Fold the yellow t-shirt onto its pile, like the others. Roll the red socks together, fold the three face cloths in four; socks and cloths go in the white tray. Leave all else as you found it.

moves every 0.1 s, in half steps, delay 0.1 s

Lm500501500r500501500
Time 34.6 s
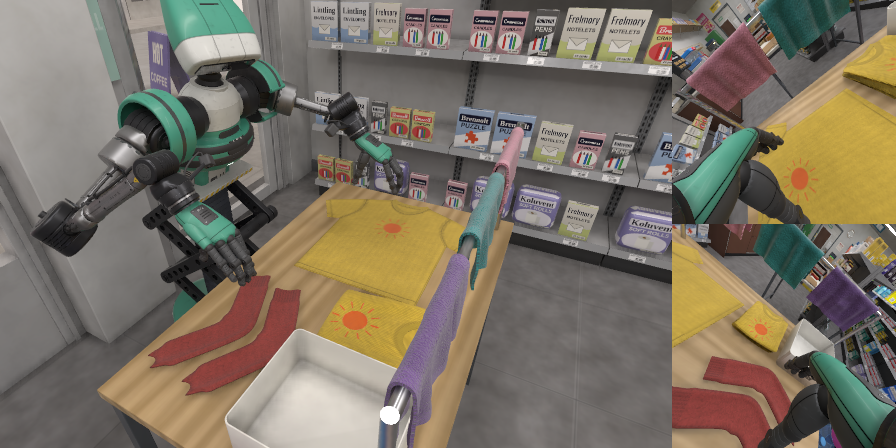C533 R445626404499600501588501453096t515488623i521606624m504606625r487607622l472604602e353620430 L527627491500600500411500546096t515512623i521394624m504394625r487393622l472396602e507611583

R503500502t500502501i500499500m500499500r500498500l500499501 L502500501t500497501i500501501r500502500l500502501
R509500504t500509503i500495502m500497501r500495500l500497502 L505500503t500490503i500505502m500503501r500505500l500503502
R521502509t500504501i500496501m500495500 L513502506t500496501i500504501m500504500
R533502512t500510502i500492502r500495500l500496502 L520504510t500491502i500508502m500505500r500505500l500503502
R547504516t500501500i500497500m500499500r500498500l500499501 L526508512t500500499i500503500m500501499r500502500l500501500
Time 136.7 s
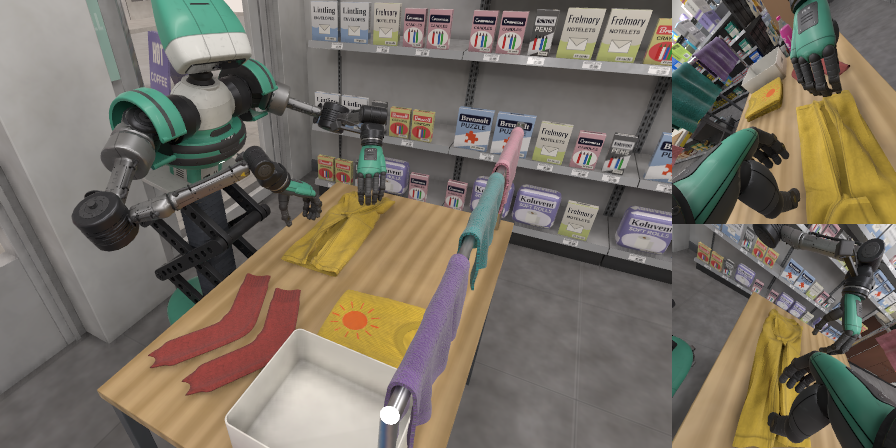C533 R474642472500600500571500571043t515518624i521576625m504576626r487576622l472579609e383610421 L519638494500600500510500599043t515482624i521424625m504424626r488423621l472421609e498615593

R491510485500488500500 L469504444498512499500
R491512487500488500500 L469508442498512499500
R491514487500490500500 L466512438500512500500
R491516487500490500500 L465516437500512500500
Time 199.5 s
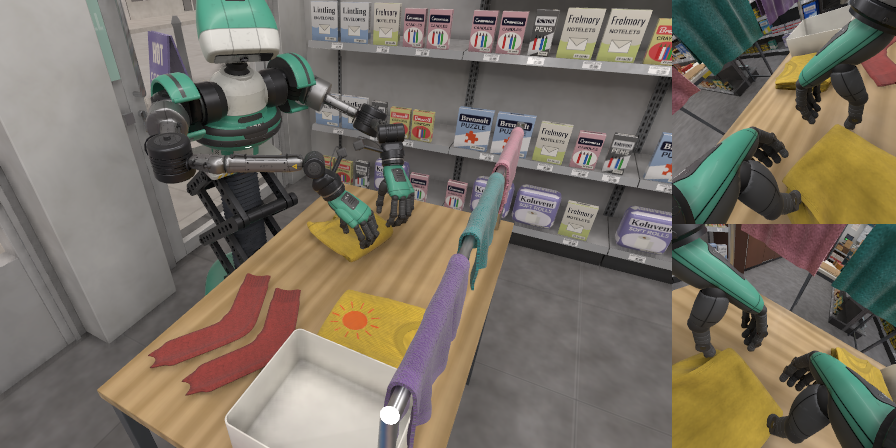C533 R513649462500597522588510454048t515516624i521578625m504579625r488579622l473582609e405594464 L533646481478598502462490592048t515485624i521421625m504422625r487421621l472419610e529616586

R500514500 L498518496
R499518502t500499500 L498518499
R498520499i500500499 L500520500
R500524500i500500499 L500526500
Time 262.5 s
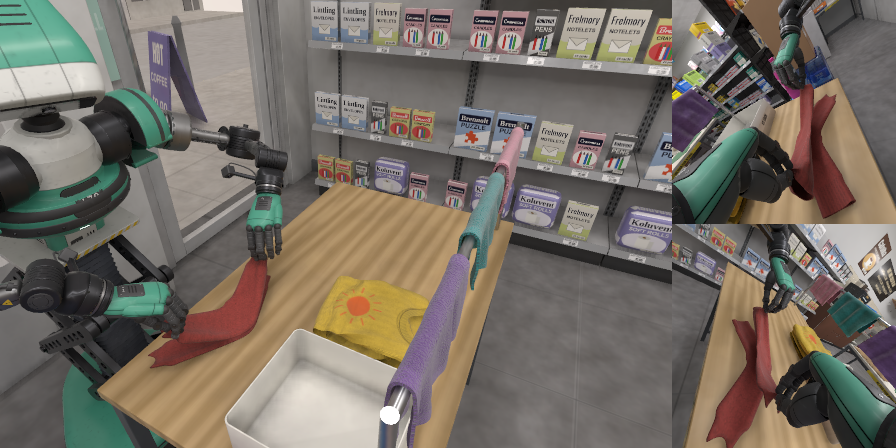C533 R420644381515599509586483548000t515544622i520556624m504556624r487553621l473555609e314603334 L456641434499599483507517598000t516457622i521443625m504445624r487448622l472446610e429616541

R484526511497500505500 L486528507504500500500
R486528507 L487528509504500500500
R487528509498500503500 L487528509506500499500
R488528507498500503500 L488526507506500499500
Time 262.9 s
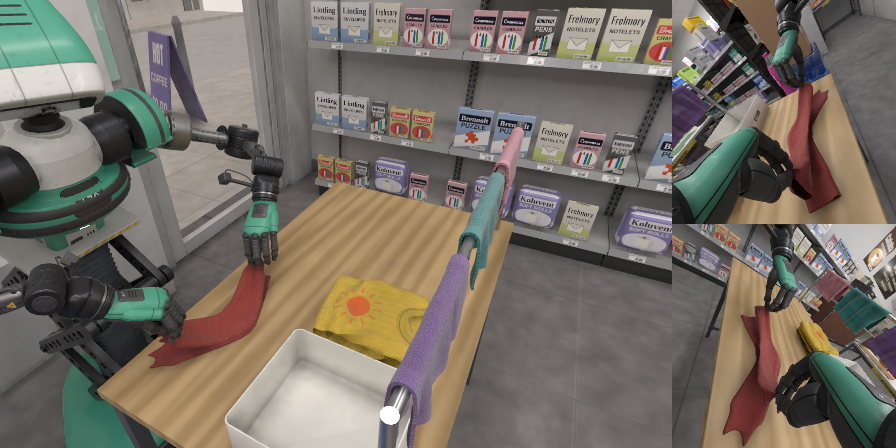C533 R417649383512599507587486548000t515544622i520556624m504556624r487553621l473555609e313604334 L453647436499599486507514599000t516457622i521443625m504445624r487448622l472446610e427616543

R491528506497500505500 L491528506
R492528505497500505500 L492528505504502500500
R493530503497500505500 L494530506507502500500
R493530503498500506500 L492530505507500500500
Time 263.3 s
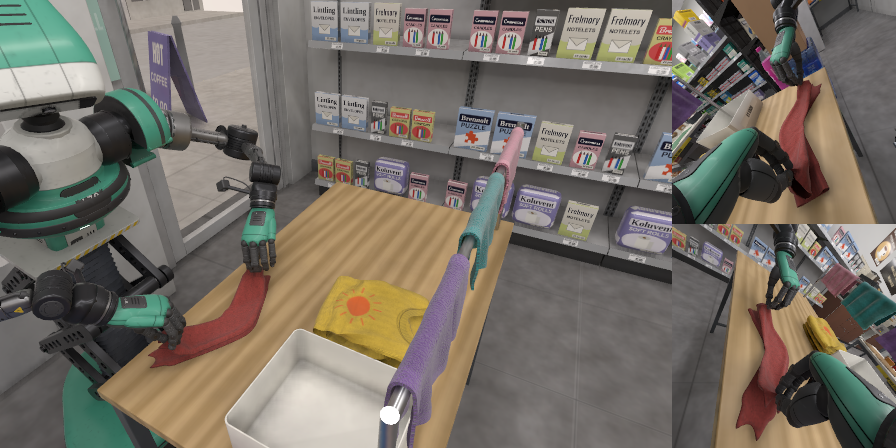C533 R415655384509599505587490548000t515544622i520556624m504556624r487553621l473555609e313605335 L451653437499599490507510599000t516457622i521443625m504445624r487448622l472446610e426617544

R493530503497500505500 L494528506506500499500
R495526504497500505500 L494526506506500499500
R496520502 L498520503
R497512501498500503500 L497512501503500499500
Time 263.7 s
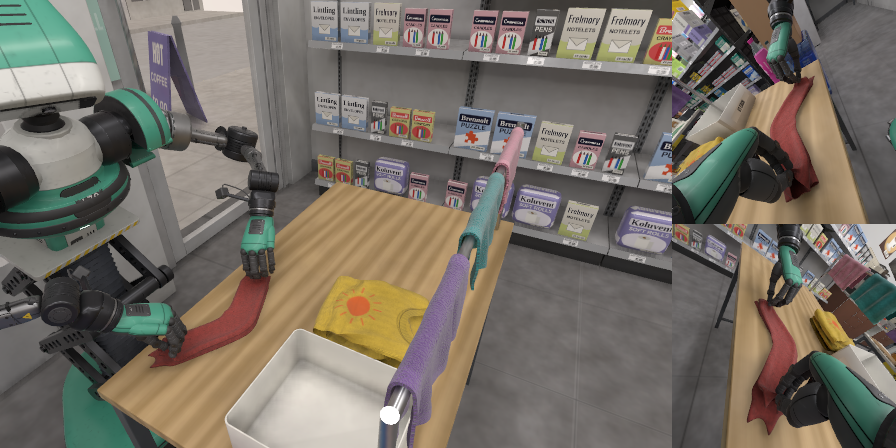C533 R413661385505600503587494548000t515544622i520556624m504556624r487553621l473555609e314607335 L450659439500600494507506600000t516457622i521444625m504445624r487448622l472446610e426618544

R498506499499500502500
hold
L500500500
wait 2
Lt500496499
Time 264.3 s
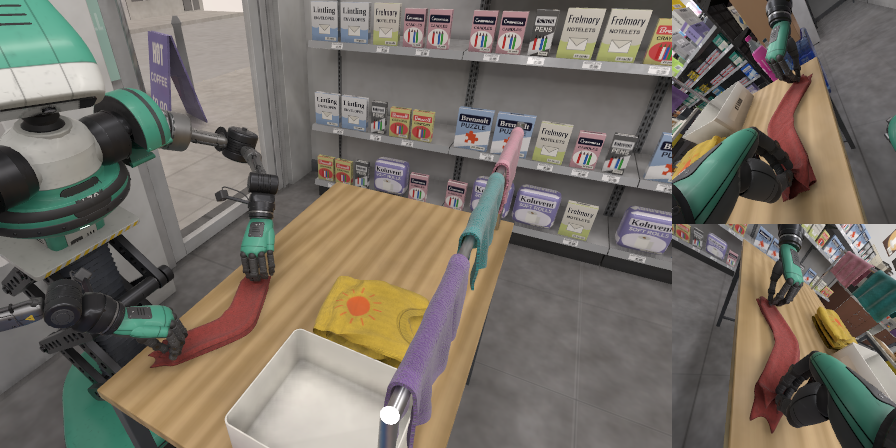C533 R413662385504600503587495548000t515544622i520556624m504556624r487553621l473555609e314608335 L450660439500600495507505600000t516457622i521444625m504445624r487448622l472446610e426619543

L499500502t500498500i499504499m500499501
R497500501t501502500 L500500504t500499500i500503499
R496500500t500498501i501500500m500502500r500503500l499503500 Lt500503501i500501500m500498501r500497500l500497500
R494498498t500490502i501505501m500506501r500508500l500506500 L501498506t500509501i500495500m500494500r500492500l499492500
R495498497t500488502i500506501m500506501r500508500 L501498506t500511502i500494501m500493501l500490500
R495500497t500489502i500507501m500506501r500508500l500508500 L500498507r500492500
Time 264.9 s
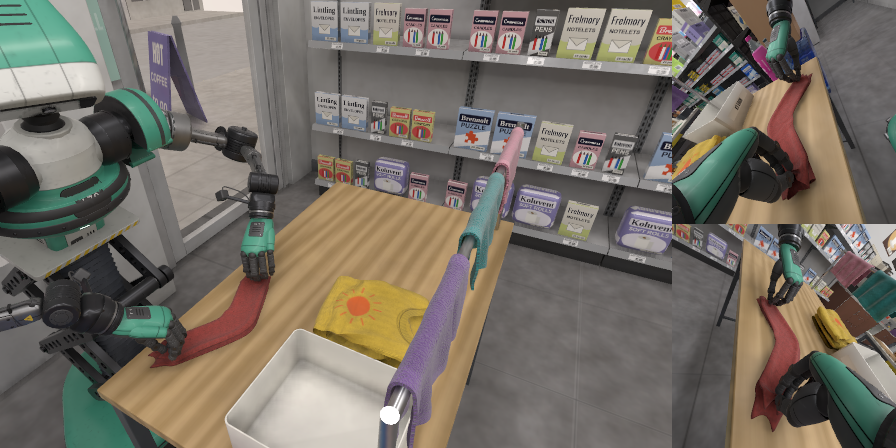C533 R413662384505600503587495548001t515541623i521557624m504558624r487556621l472558609e314607335 L450660439500600495507505600002t515460623i521444625m504443625r487445621l472443610e425618544

R494500498t500493501i500505500m500504500r500506500l500507500 Lt500507500i500495500m500495500r500493500l501494500
Rt500495500i500505500m500504500r500505500l500507500 L500500504t500505500i500495500m500496500r500494500l500495500
R497498498t500495500i500504500m500504500r500504500l500505500 Lt500505500i500495500m500495500r500495500l500495500
hold
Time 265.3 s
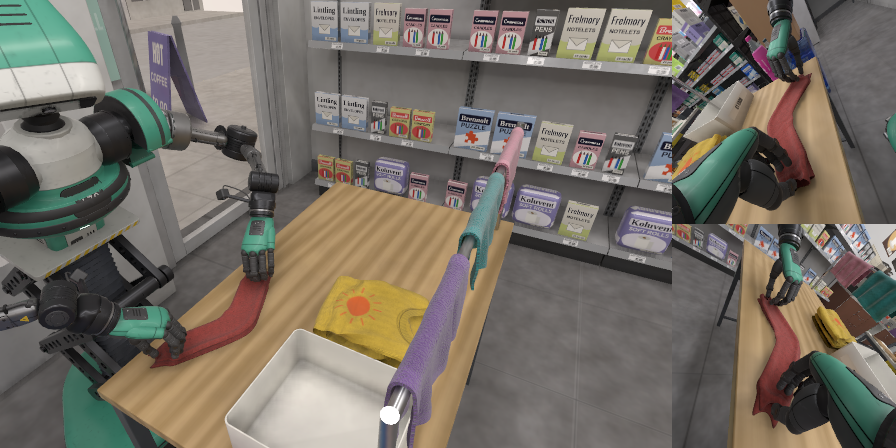C533 R412662384505600503587495548019t515530624i521564625m504564625r487565621l473567610e312607335 L450660440500600495507505600019t515470624i521436625m504436625r487435621l473434610e425618545

Rt500498500 Li500498500
hold
hold
R500498500t500499500i500502500m500501500r500501500l500501500 L499496502t500501500i500499500m500499500r500498500l500499500
R499492502 L499492502
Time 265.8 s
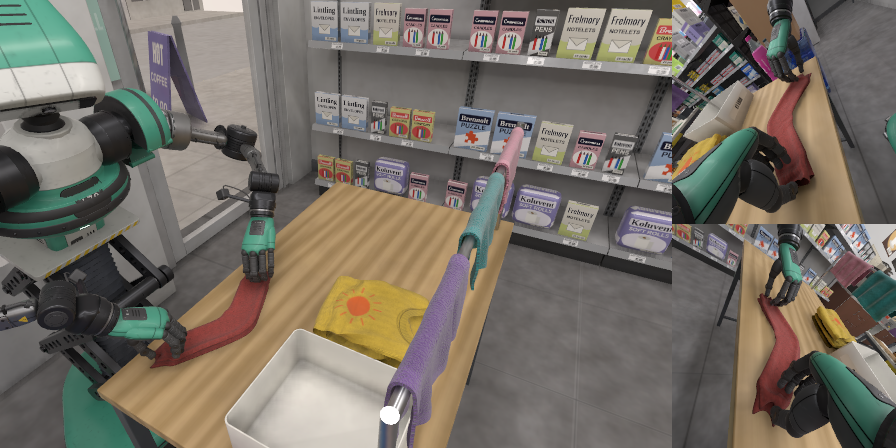C533 R411662384505600503587495548025t515526624i521567625m504567625r487568621l473570610e312607335 L450660441500600495507505600026t515473624i521433626m504432625r487433621l472430610e425618545

R499484502t500498500i500502500m500502500r500502500l500502500 L500484500t500502500i500498500m500498500r500498500l500498500
R500476500r500502500 L500476500t500502500
R500470500t500497500i500502500m500503500r500503500l500502500 L500470500t500503500i500498500m500498500r500498500l500497500
R500466500r500502500 L500468500
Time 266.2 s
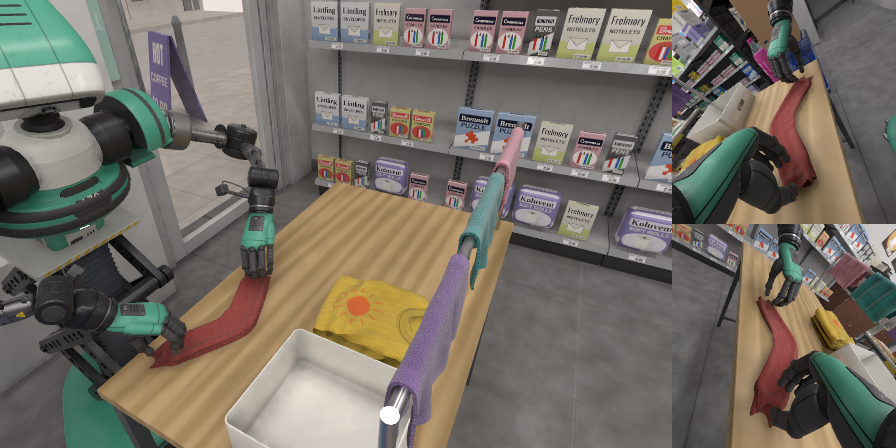C533 R411658384505600503587495548029t515525624i521569625m504569625r487570621l473572610e312606335 L450656441500600495507505600030t515475624i521431626m504430625r487430622l472429610e425617545

R499468502t500497500i500502500m500502500r500502500l500503500 L500468500t500503500i500498500m500498500r500498500l500497500
R500472500 L500472500
R501478498i500501500m500501500 L498478499i500498500m500498500r500498500
R505484496500496500500e504490498 L498484496500502500500
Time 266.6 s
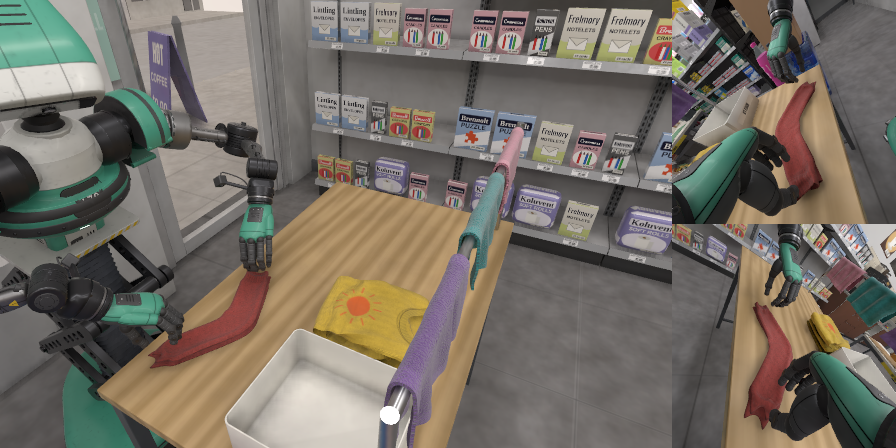C533 R411652384505600503587495548034t515522624i521571625m504571625r487572621l473574610e312604334 L450650441500600495507505600035t515478624i521429626m504428625r487428622l472425610e426615545

R508488491501492498500 L493488488500506500500t500501500i500498500l500499500
R515488484501490498500 L490488479502508501500m500499500r500499500
R520490477501486498500 L484490473502512501500t500502500m500499500r500499500l500498500
R526490471502482497500 L483488468501516498500
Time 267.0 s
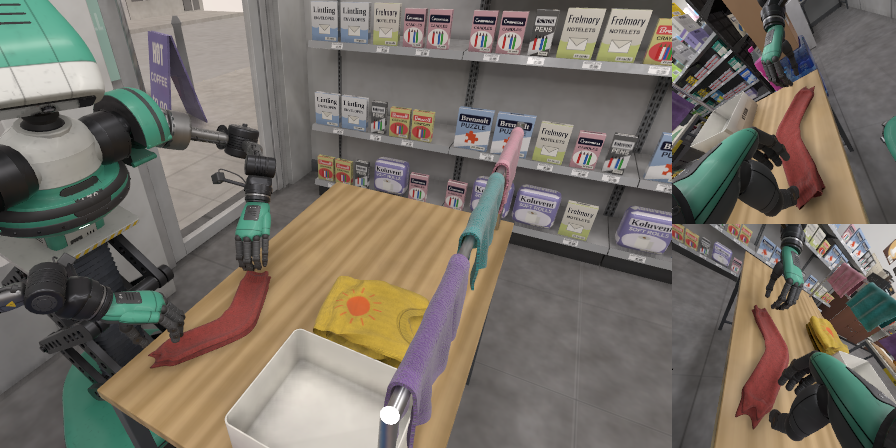C533 R414650381505600503585494553035t515522624i521572625m504572625r487572621l473575610e313603334 L448648438499600495511505599037t515479624i521427626m504427625r487427622l472425610e427616542

R529490469502478497500 L479490463501518498500i500499500m500499500r500499500
R532490466502476497500 L475490458503520499500m500499500
R535490461502476497500 L471492453502522501500t500502500i500498500m500498500r500498500l500499500e523510446
R539490458505474496500 L470492450502522501500
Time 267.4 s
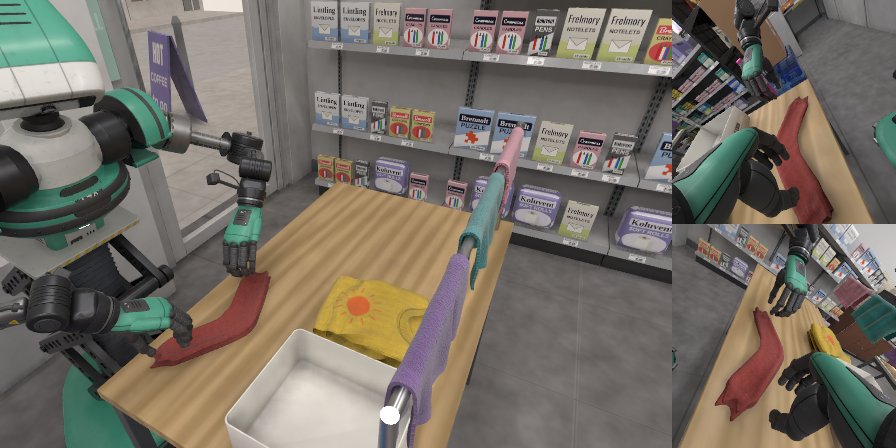C533 R420648375507600506575491565035t515522624i521572625m504572625r487572621l473575610e318605334 L444646430499600497525503597039t515480624i521426626m504426625r487426622l472423610e431619534

R539492458505472496500 L470492450501524498500l500498500
R539492458502472497500 L469492449501524498500
R538492460502472497500 L469494449501524498500t501501500i500499500m500499500r500499500
R537492462502474497500 L470494450503524499500
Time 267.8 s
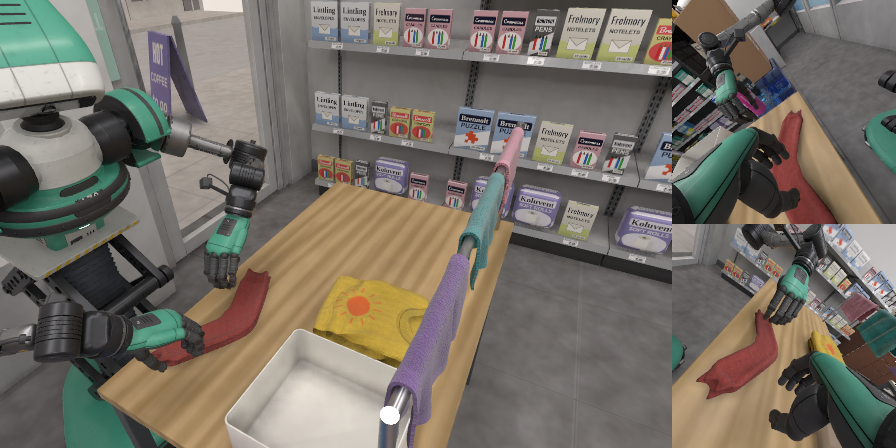C533 R428647366507599510561488578035t515522624i521572625m504572625r487572621l473575610e327608335 L438645420499600498540502591042t514482624i521424626m504424626r487424622l472422610e435621522

R535494463504476498500 L471498453503524499500t500502500i500498500m500498500r500498500l500499500
R532494466504478498500 L471496453501522498500
R528496471502480497500e552492512 L472500455501520498500
R523496475501484498500 L472502458501520498500
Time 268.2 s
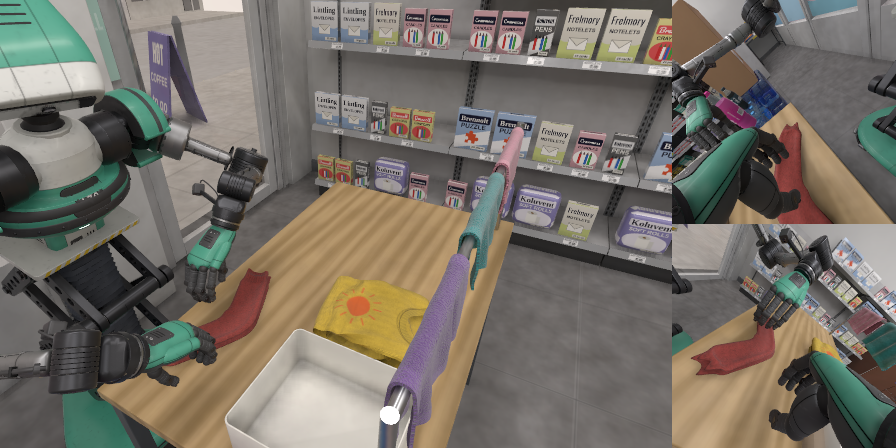C533 R434646359507599515547484587035t515522624i521572625m504572625r487572621l473575610e339609338 L432644410500600500555500584046t515484624i521423626m504423626r487422622l472421610e437622509

R517498480501488498500 L469506459501522498500l500499499
R510498488500492500500 L466510457501522498500
R506498494500494500500 L463514455501524498500t500501500i500499500r500499500
L461518453502524497500
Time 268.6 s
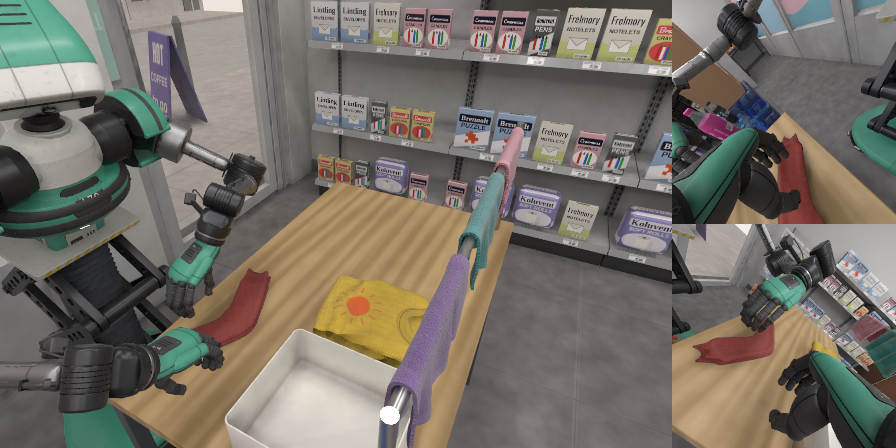C533 R438645356507598516539483590035t515522624i521572625m504572625r487572621l473575610e347608340 L426646401501600502567498574046t515484624i521423626m504422626r487422622l472420609e437622497

L461520453502524497500m500499500l500499500
L463522455502524497500
L465522458501524498500t500501500
L466522461501522498500
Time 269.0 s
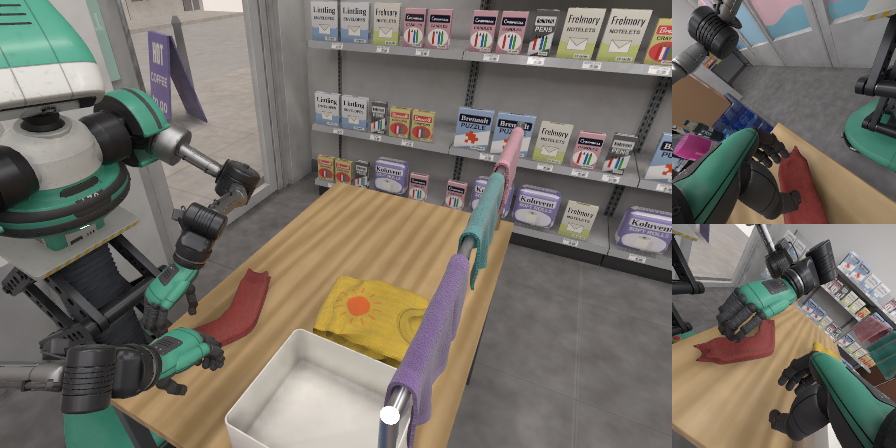C533 R438645356506598516538483591035t515522624i521572625m504572625r487572621l473575610e348607341 L418650392504600503579495562048t515484624i521422626m504422626r487421622l472419609e435622485

L470518466501518498500i500499500r500499500
L473516471499516497500
L481512478499512497500m500499500l500499500
L486510484501508498500
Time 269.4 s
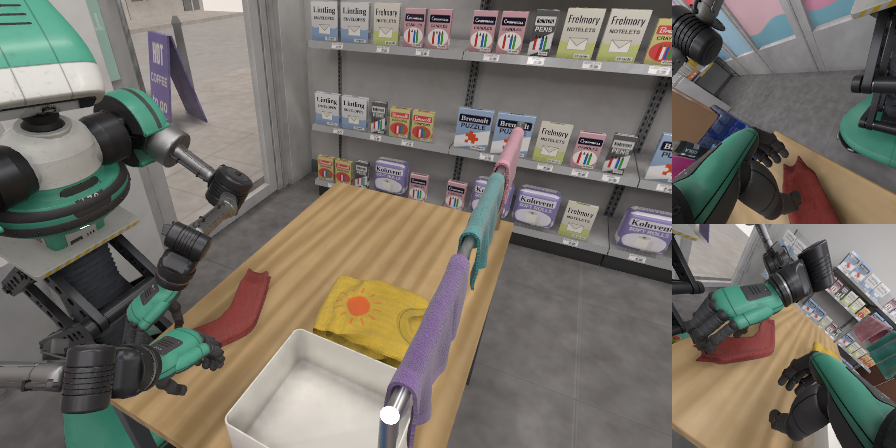C533 R438645356506598516538483591035t515522624i521572625m504572625r487572621l473575610e348607341 L412654385505600503586494551049t515485624i521421626m504421626r487421622l472419609e432621475

L491504492500506500500
hold
hold
L500500500
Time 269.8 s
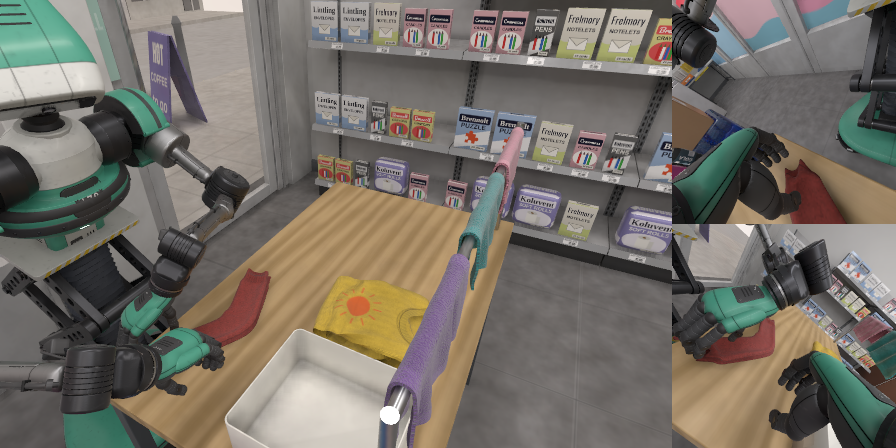C533 R438645356506598516538483591035t515522624i521572625m504572625r487572621l473575610e348607341 L411655384506600503588493548049t515485624i521421626m504421626r487421622l472418609e430621472

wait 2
L500502500
L502506501
L502512501
L502516501
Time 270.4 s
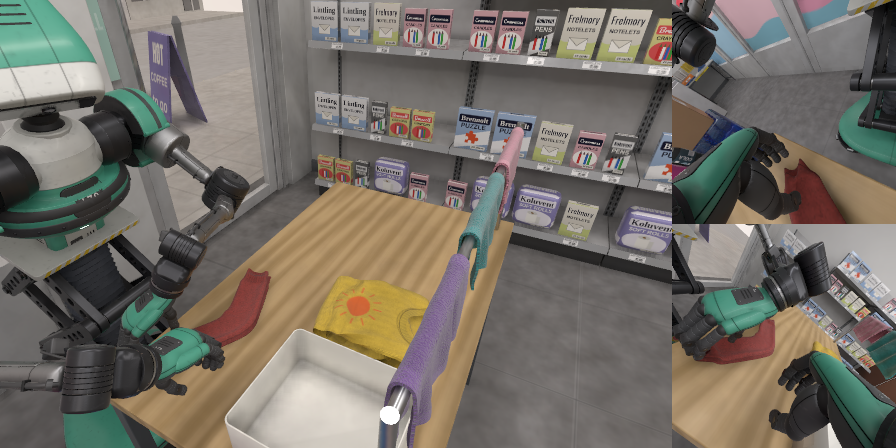C533 R438645356506598516538483591035t515522624i521572625m504572625r487572621l473575610e348607341 L411656384506600503588493548049t515485624i521421626m504421626r487421622l472418609e430622472

L502518501
L502520501e502500504
L500520500e501500503
L502516501
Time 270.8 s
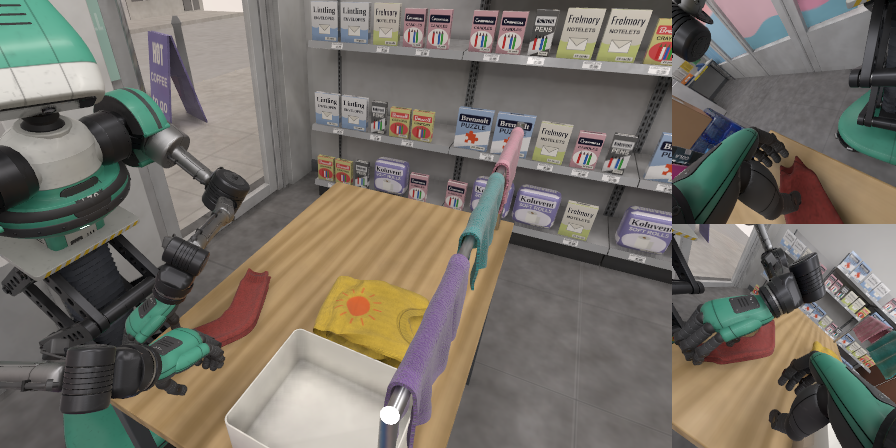C533 R438645356506598516538483591035t515522624i521572625m504572625r487572621l473575610e348607341 L412660384506600503587493548049t515485624i521421626m504421626r487421622l472418609e430622473

L502512501
R500500500 L502510501
hold
hold
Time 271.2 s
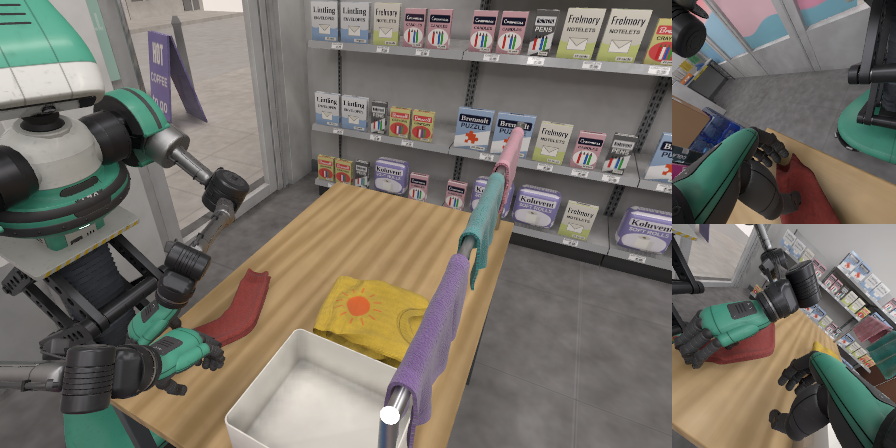C533 R438645356506598516538483591035t515522624i521572625m504572625r487572621l473575610e348607341 L412663384506600503587493548049t515485624i521421626m504421626r487421622l472418609e430623473

hold
L497500501
L499502502
hold
L500500500
